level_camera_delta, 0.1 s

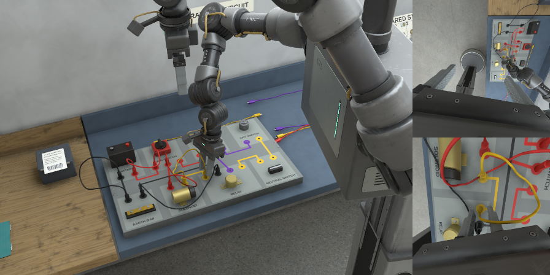R -60 1068 1153, -17 98 -13, -61 0 79, 28. L -87 546 903, 0 100 0, -12 0 99, 110. Base. Camera 1135, -3 63 78, 100 5 0

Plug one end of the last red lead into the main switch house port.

R518459523499491502500 L501500500 B500500500
